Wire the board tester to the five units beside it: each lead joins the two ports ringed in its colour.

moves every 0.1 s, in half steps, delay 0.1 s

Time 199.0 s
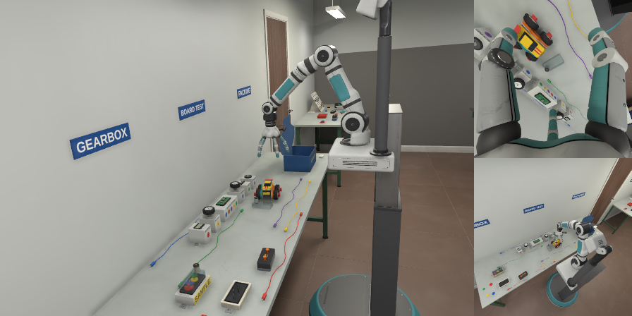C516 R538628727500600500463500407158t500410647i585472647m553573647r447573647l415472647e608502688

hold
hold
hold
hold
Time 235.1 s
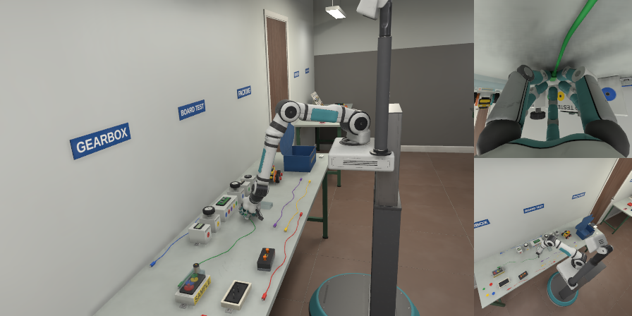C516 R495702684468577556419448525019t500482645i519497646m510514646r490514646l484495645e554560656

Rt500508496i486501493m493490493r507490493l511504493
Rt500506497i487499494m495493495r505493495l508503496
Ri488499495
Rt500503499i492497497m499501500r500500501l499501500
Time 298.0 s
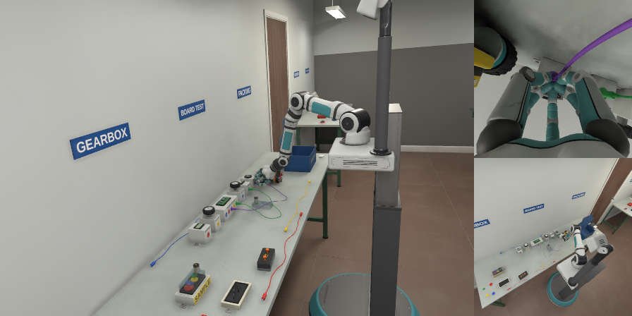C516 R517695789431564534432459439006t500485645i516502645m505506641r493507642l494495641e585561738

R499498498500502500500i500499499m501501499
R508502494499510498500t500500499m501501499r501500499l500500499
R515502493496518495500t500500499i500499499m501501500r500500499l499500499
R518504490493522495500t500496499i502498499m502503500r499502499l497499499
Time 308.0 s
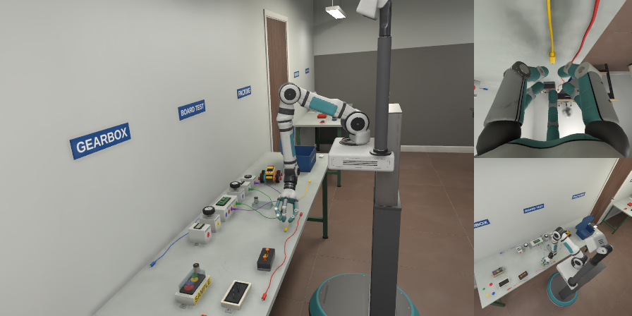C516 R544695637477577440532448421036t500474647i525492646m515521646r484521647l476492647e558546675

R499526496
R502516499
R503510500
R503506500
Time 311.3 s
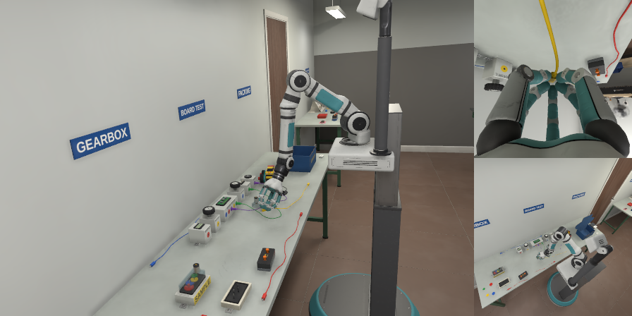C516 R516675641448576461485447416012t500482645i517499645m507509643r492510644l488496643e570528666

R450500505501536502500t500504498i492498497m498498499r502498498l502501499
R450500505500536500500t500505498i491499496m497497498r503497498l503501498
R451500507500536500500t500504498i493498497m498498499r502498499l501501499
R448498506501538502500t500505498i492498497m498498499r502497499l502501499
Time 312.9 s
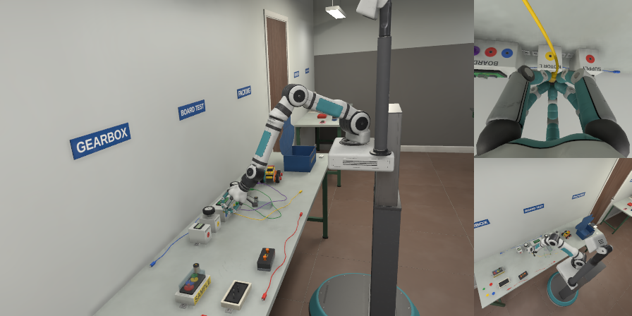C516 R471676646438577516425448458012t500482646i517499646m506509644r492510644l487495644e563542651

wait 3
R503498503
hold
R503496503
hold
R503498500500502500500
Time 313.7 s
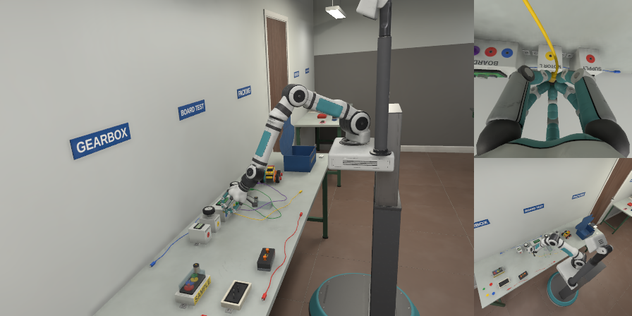C516 R471676646438577516426448458012t500482646i517499646m506509644r492510644l487495644e563542651

R503498500
R501502502
R501510504
R500524503499498498500
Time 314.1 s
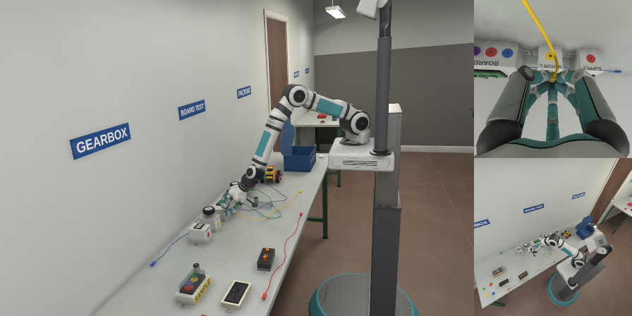C516 R470677646438577516425448459012t500482646i517499646m506509644r492510644l487495644e562543650

R497540503499496498500
R495552504497494497500
R495558504497494497500
R491552505499496498500
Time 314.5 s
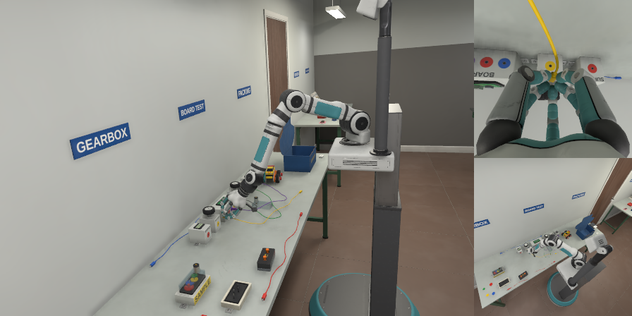C516 R469687647439578513425449457012t500482646i517499646m506509644r492510644l487495644e558552651

R488536507499498498500t500503498m499499499r502499499l501501499
R486520509m500500499l500501500
R488508507r501499500
R489500506
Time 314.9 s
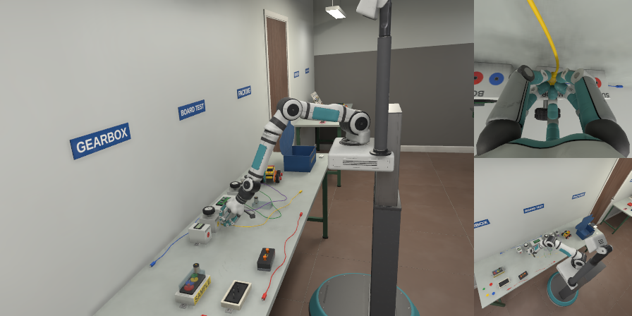C516 R466695648440579512425450456012t500482646i517499646m506509643r492510644l487496644e555558652

R494498505
R495498504
hold
Rm499499500r501499499
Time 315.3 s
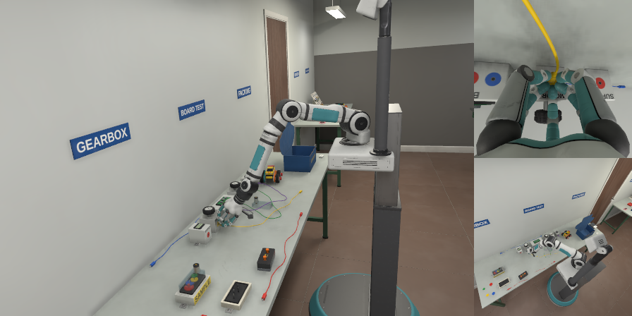C516 R464695649440579512425450456012t500482646i517499646m507509643r493509644l487496644e555559653

Rt500504498i493498497m498498499r502498498l502501499
Rt500505498i491499496m498497498r503497497l504501498
R501498502501500502500m498497498r503497497
R500498503503500503500t500507497i489499495m497496497r504496497l505502497
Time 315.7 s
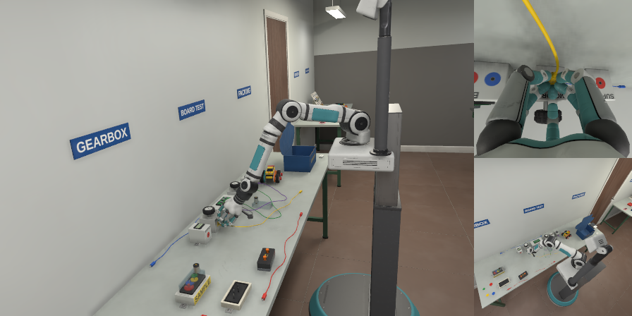C516 R464695649440579513426450456010t500482646i516499645m506508643r493508643l489495643e555559653

R498498504504500507500r504495497
R498498504504500515500i489499495m496496498
R498500504507500518500t500508496i486500493m495494496r505494496l505503497
R495498504507500518500t500510495i484501491m493492494r507492494l508504495
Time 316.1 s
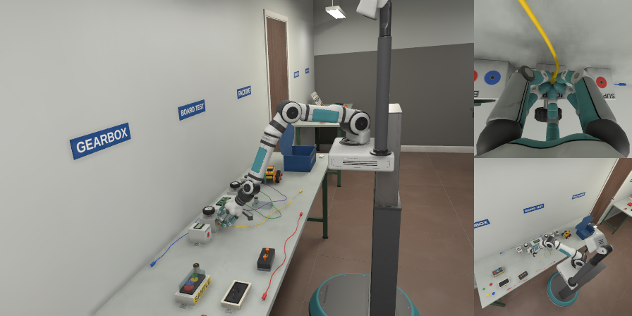C516 R463695649433573515430445454007t500483645i516500645m505506642r494507643l491495642e555561651

R495498504505500519500t500512493i481501489m492491492r508490492l510505493
R495498504504500517500t500513492i479501488m492490491r509489490l511507492
R495496504506500513500t500515491i477502486m490488489r511487488l512507491
R495496504i476502485m490487488r512487487l512507490
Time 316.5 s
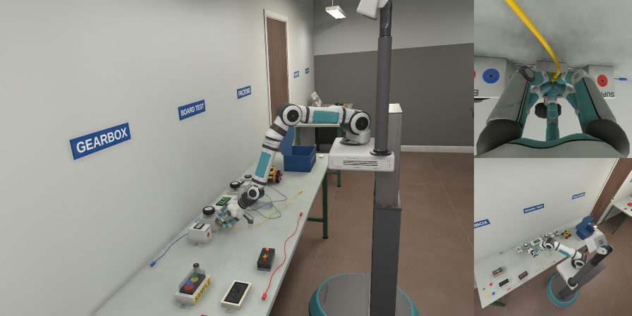C516 R463695649426564518437440451005t500484644i515501644m504505642r494506642l495495640e555564650

Rl511507491
R497496503
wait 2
R500498503t500509495i486501492m494492494r507492493l506504495
Rt500502499i497500499m499499499r501498499l501501499
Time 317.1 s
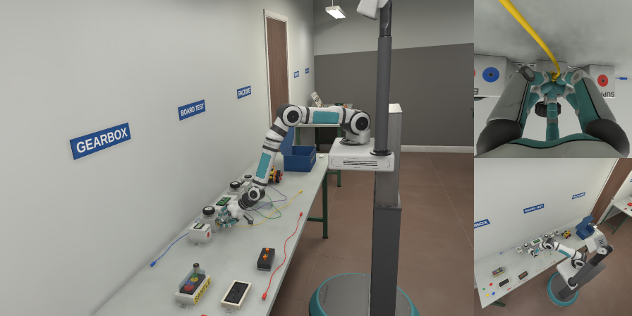C516 R463695649425564518437440451005t500484645i515501644m504505641r493506642l496495640e555564650

Rt500499500i500499500m501500500r500501500l499500500
R498496501i500499500m501501500
Rt500499500i500499499r501500499l499500500
Rm501501500r501500499
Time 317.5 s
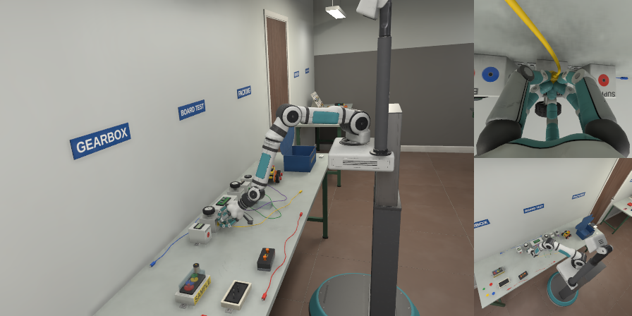C516 R462695650425563518437440451010t500482645i518501645m505507642r491508643l494494640e555564650

Rt500497499i502498499m502503500r499502499l496499500
Rt500497499
Rt500497499r499502500
Rt500499500
Rt500501500
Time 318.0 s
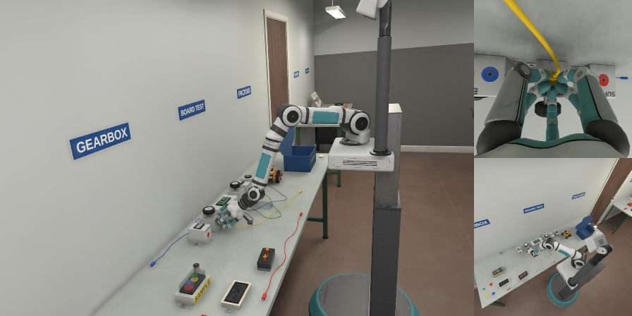C516 R462695649425563518437440451015t500478644i519499644m507509642r491509642l490493640e555564650

Rr499502500
R506498501497504500500t500502500r499502501
R512500498495512494500r499502501
R516502494492518491500
R518504493492522491500r500499500
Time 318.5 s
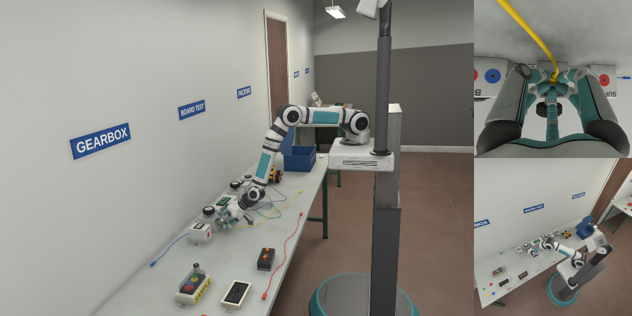C516 R464696649428566521433440457015t500480644i520499644m507510642r490511643l490493640e555564648

R517504496494518489500t500499501i501499501m501502501r500501501l498500501
Rt500498502i502497502m504506503r498505502l493500504
R504498499499502498500t500497502i503495502m505508504r497507503l491499505
R503498500t500497501m505507503r497506502l491499504
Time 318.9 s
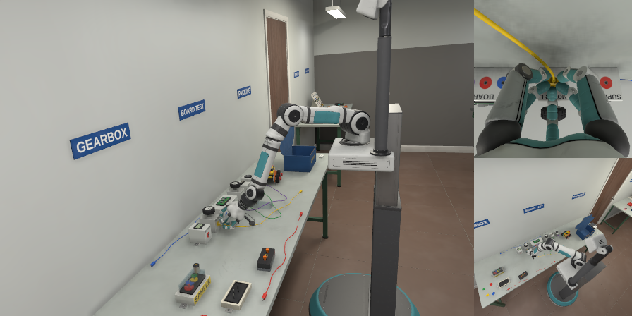C516 R466697648434571526426443466020t500479646i521497645m509513644r489513644l486494643e556563647

Ri502497501r498504502l494499503
Rt500503500i497499500m500499501r501500501l499501502
Rt500507500i494501500m497495501r503496501l504502501
Rt500510500i491502500m495492500r505493500l508503500
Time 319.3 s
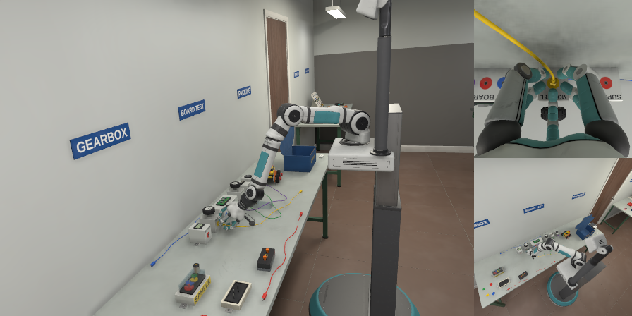C516 R466697648434571526425443466027t500479646i521494646m513517646r487517647l480493646e556563646

Rt500502499i497501499m498498499r502497499l503501499
Rt500505498i491503496m495493496r506492496l509503496
Rt500510495i485504492m492489492r509488492l514505492
Rt500508497i489503495m494492495r506491495l510504495
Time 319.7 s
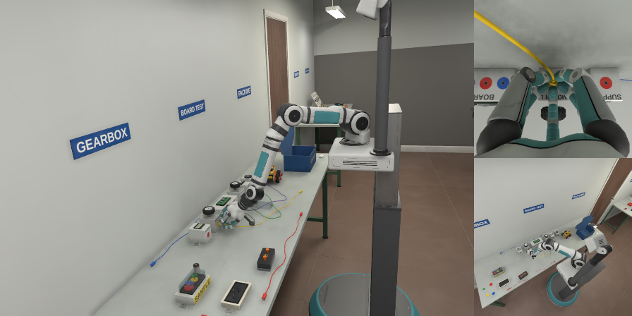C516 R466697648434571526425443466011t500486645i514496645m508510644r492510645l488496644e556563646

Rl507503496
Rt500504498i494502497m498498499r503496497l503501499
Rt500503498i495501497m499499500r502496498l502501499
R500498503i494501497
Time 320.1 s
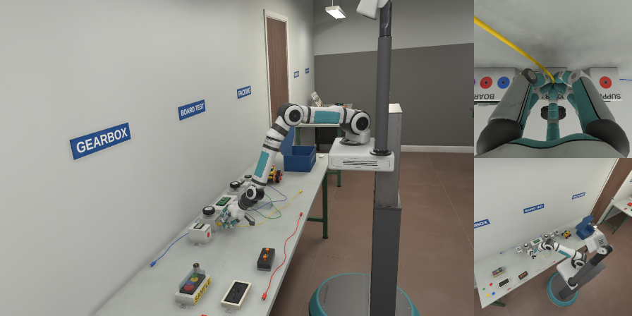C516 R466697648434571526425443466007t500487646i513496646m506508643r493510645l491497644e556563646

R495496504
R492496506t500504498
R486494509
R485494507
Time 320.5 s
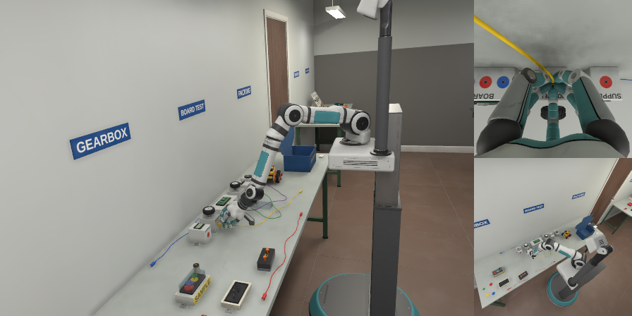C516 R466696648434571525425443466006t500486646i513496646m506507643r494509644l491496643e556563647

R489494506
hold
Rt500506497i492503496m498499499r502496498l503503499
Rt500507497i491503495m497498499r503496497l504503498
R494496505t500508496i490504494m496497498r503495496l505504497
R498496501t500505498i494502497m498500500r501498499l502503499
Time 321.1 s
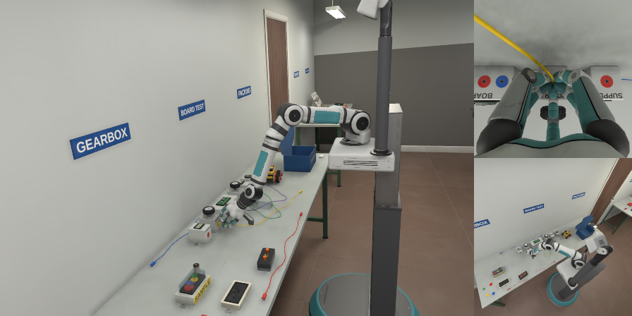C516 R465696648434571525425443466005t500486646i514495646m506506643r495508643l492495643e556563647

R500496500t500505497i493503496
R494494502t500506497i491503496m497498499r502496498l504503498
R487492506t500507496i490503495m497497498r503495497l505503497
R482490510t500505498i493502497m498500500r501497499l502503499
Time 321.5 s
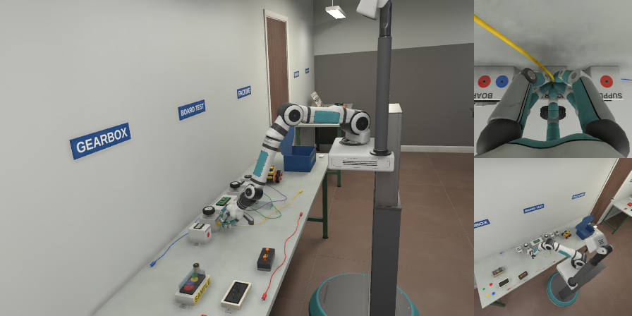C516 R465696648435571525425443466005t500485646i514495646m506506643r495508644l492495643e556563647

R478490511
R481492508t500507497i491503495m497499499r502497498l503503498
hold
Ri492503496m498499499r502497498l503503499
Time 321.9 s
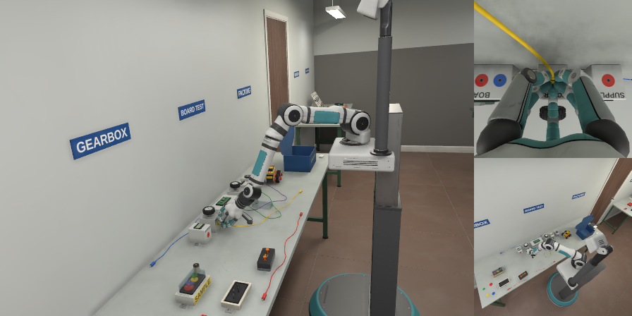C516 R464696649435572525425444466007t500484647i515495647m507506644r494508645l492496644e555563648

R489492506
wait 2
R495492504t500506497i492503496m498500499r502498498l501502498
R501492502t500501498i498501498m501505501r498503500l495500500
R503492500t500494499i506498499m506512502r493509501l487497502
